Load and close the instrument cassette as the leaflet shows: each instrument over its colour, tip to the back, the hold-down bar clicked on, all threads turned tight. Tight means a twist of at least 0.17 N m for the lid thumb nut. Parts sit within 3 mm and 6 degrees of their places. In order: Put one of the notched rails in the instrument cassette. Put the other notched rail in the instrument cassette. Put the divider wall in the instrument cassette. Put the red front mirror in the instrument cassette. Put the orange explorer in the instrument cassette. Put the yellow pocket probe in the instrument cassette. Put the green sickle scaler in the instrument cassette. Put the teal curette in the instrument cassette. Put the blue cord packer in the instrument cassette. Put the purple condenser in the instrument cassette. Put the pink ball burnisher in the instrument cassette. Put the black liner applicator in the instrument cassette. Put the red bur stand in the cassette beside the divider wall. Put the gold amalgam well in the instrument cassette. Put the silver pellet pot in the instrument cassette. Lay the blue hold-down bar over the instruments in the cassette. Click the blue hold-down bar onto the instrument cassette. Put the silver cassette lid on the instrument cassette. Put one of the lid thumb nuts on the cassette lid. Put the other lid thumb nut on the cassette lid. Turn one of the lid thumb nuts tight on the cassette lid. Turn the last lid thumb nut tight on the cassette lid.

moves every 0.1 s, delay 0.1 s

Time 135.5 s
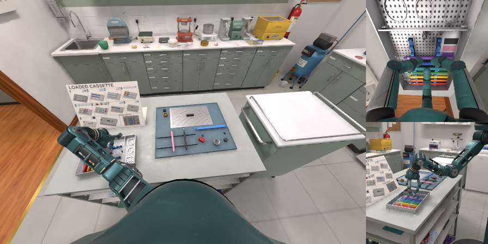C550 R399655329491600498468495405021t500481652i516509652m484509652e449622280

R546499512500501498500t500500501i500500501m499501501
R555501514500501498500
R558501514500501498500
R558501514500501498500t500499500
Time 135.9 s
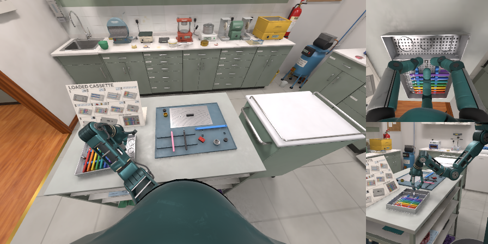C550 R419655334493600499467496406020t500481653i515509652m484509652e458629281

R558501514500501498500
R558501515501501498500
R557501515501501498500
R557501514500501497500
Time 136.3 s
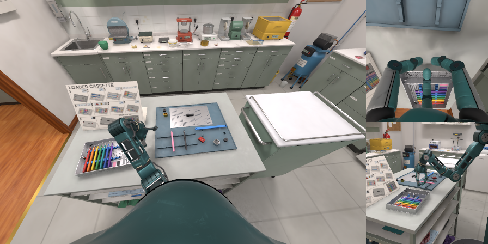C550 R445655341495600499465498406022t500481652i516509653m483510653e472636281

R557501514
R557501515500501498500
R558501515501501498500
R552501513501501498500
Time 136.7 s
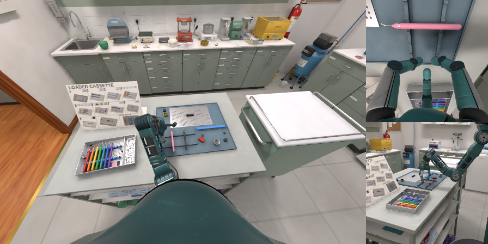C550 R470656347498600499464499407022t500481652i516509653m483510653e483639283

R541500510501501498500
R526500506
R511501502
hold
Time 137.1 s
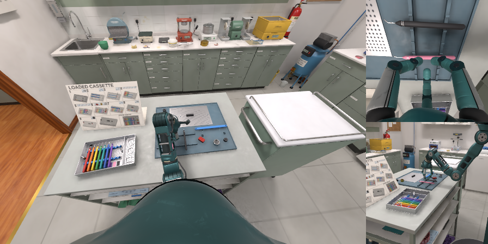C550 R486656350499600500463500407022t500481652i516509653m483510653e491640284

R499500500
hold
R500504501
R501512501
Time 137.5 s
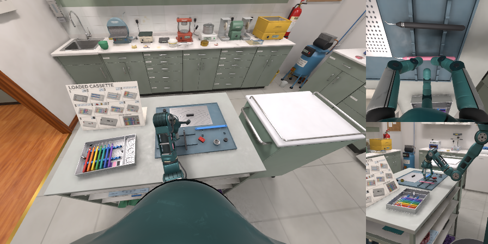C550 R486656350500600500463500407022t500481652i516509653m483510653e491640284

R501517500
R500516500
R499513500
R499511500
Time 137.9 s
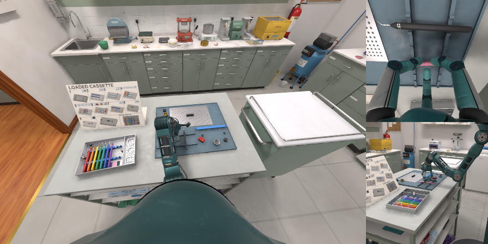C550 R486663351500600500463500407022t500481652i516509653m483510653e492641281

R499508500
hold
hold
hold
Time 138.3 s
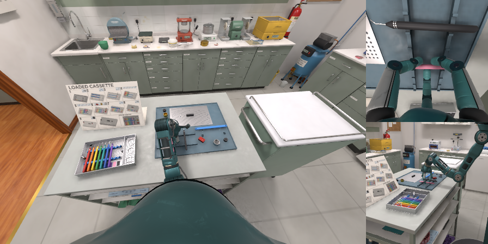C550 R485666351500600500463500407022t500481652i516509653m483510653e492642279

Rm503498500
hold
hold
Rm503498500
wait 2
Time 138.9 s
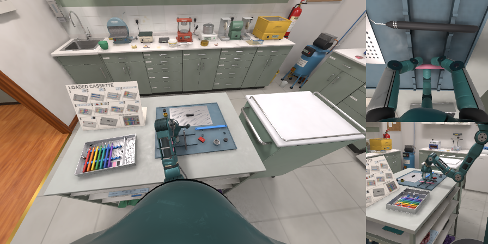C550 R485666351500600500463500407020t500481652i516509653m486508653e492642279

Rm503498500
hold
hold
R500486500
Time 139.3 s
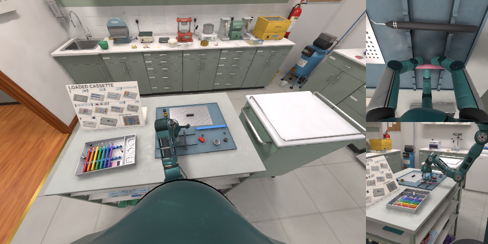C550 R485666351500600500463500407020t500480652i516509653m486508654e492642279

R498473500m503498499
R489474498
R477483494499500500500
R459492489499500501500
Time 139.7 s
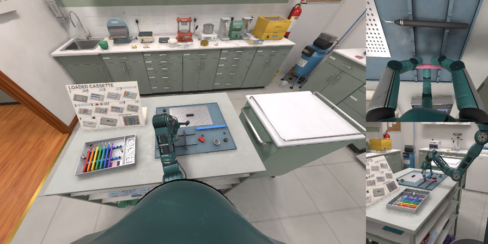C550 R483657350500600501463500407020t500480652i517510653m487508654e490640283

R443498485499499502500
R436500484499498502500
R435500484500498502500
R436500484500499502500
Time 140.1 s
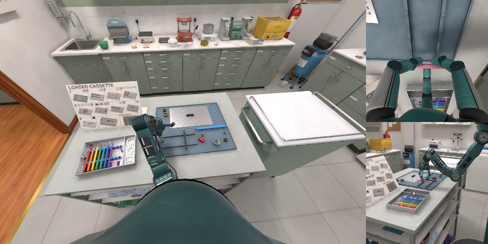C550 R458655344498600499465499406020t500480652i517510653m487508654e477637282

R437500484499499503500
R437500484499499503500
R437500484500499502500
R436500483500498502500
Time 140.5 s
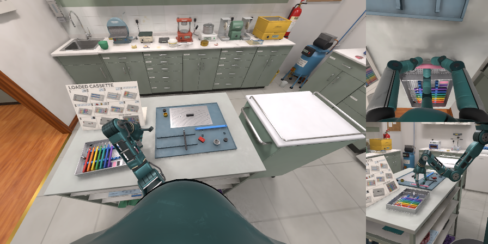C550 R429655337495600499466497406020t500480652i517510653m487508654e463632281

R438500484499498503500
R449500487
R463500491
R480499495
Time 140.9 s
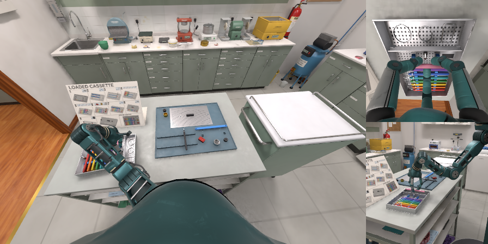C550 R405656331493600498468496405020t500480652i517510653m487508654e451624280

hold
R500500500
R501500500500499501500
hold
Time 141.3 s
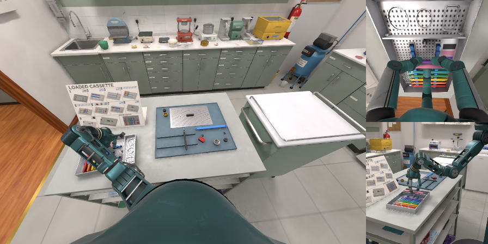C550 R401656330492600498468496405020t500480652i517510653m487508654e450624280

hold
R500507500
R500514500
R501516500500500501500
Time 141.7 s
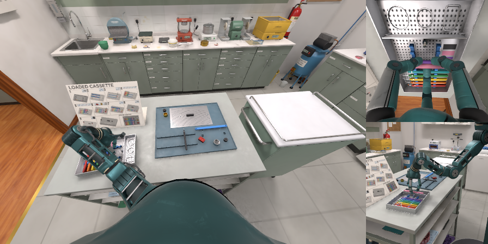C550 R402658330492600498469495405020t500480652i517510653m487508654e451625279

R500515501
R500513500
R500509500
R500505500
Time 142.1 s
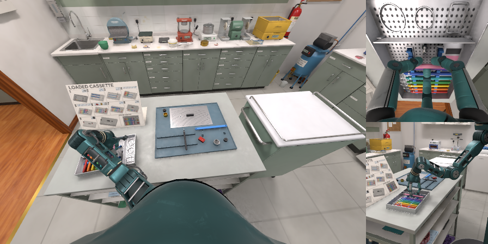C550 R402663330491600498469495405020t500480652i517510653m487508654e453626278

hold
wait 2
Rm501499499
Rm501500500
R501499500t500499500i501501500m499501500
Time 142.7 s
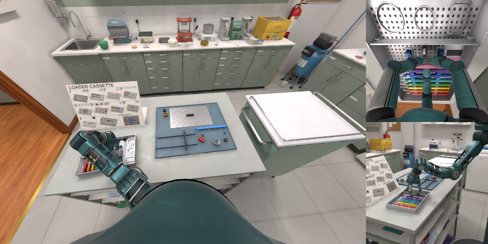C550 R402665330491600498469495405019t500480652i517510653m487508654e453627278

Rt500498500i502501500m498501500
Rt500497500i503502500m498501500
Rt500496500i503502500m497501500
Rt500498500i502501500m497502500
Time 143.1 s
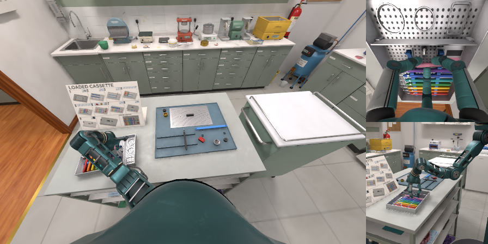C550 R402664330491600498469495405024t500478652i519511653m485509654e453627278

Rt500501500
Rm497502500
Rt500501500m497502500
hold
R501501500m497502500
R501500500m497502501
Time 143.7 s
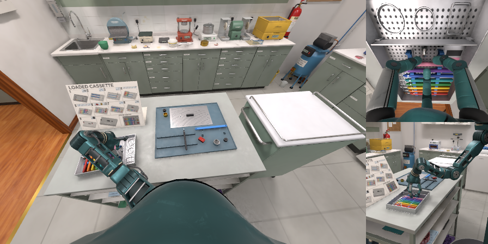C550 R402664330491600498469495405026t500478652i520512653m483510653e453627278

R501499500m497502501
R500493500
R500485500
R500484500m498501500
